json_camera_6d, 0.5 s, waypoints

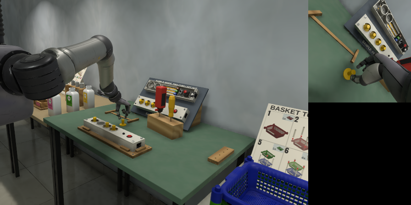R -165 75 1182, -5 97 26, 78 -12 61, 13, tips 13 22 105, 13 58 105, 6 36 62, -8 34 55. Base. Camera 433, 5 -96 -26
{"arm": {"position": [-0.165, 0.075, 1.182], "rotation": [-0.618, -0.232, 0.751, 0.785, -0.119, 0.609], "gripper": 0.013, "thumb": [0.013, 0.022, 0.105], "index": [0.013, 0.058, 0.105], "middle": [0.006, 0.036, 0.062], "ring": [-0.008, 0.034, 0.055]}, "base": [0.000, 0.000, 0.000]}

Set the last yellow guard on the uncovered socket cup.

{"arm": {"position": [-0.166, 0.088, 1.186], "rotation": [-0.617, -0.232, 0.752, 0.785, -0.121, 0.608], "gripper": 0.000, "thumb": [0.013, 0.031, 0.105], "index": [0.013, 0.049, 0.105], "middle": [0.006, 0.036, 0.062], "ring": [-0.008, 0.034, 0.055]}, "base": [0.000, 0.000, 0.000]}
